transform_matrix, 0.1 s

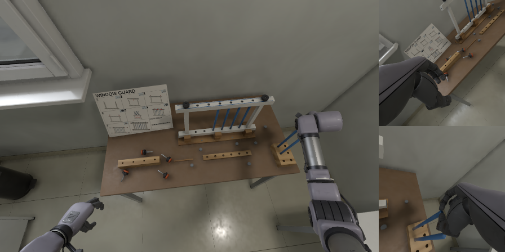R 564 -592 290, 0 0 -100, 71 -71 0, 0, tips 15 35 108, 22 55 110, 5 44 63, -12 42 56, -27 39 52. L 288 345 263, 0 -1 -100, -97 26 0, 41, tips 15 -19 124, 23 -74 125, 5 -75 126, -11 -40 66, -27 -38 59. Base. Head -6 60. Camera 226 -7 990, 50 -6 -87, -11 -99 0
right matrix: 0.708 0.706 0.002 0.564 0.706 -0.708 -0.001 -0.592 0.001 0.003 -1.000 0.290; gripper: 0.000; thumb: 0.015 0.035 0.108; index: 0.022 0.055 0.110; middle: 0.005 0.044 0.063; ring: -0.012 0.042 0.056; little: -0.027 0.039 0.052
left matrix: -0.259 -0.966 0.001 0.288 -0.966 0.259 -0.005 0.345 0.005 -0.003 -1.000 0.263; gripper: 0.041; thumb: 0.015 -0.019 0.124; index: 0.023 -0.074 0.125; middle: 0.005 -0.075 0.126; ring: -0.011 -0.040 0.066; little: -0.027 -0.038 0.059
base: 0.000 0.000 0.000
head: -0.111 1.046

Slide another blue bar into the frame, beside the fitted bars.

right matrix: 0.701 0.713 0.003 0.565 0.713 -0.701 -0.001 -0.591 0.001 0.003 -1.000 0.328; thumb: 0.018 0.045 0.104; index: 0.021 0.046 0.104; middle: 0.005 0.045 0.063; ring: -0.012 0.043 0.056; little: -0.027 0.039 0.051
left matrix: -0.259 -0.966 0.002 0.289 -0.966 0.259 -0.005 0.345 0.005 -0.003 -1.000 0.263; middle: 0.005 -0.076 0.126; ring: -0.012 -0.040 0.065
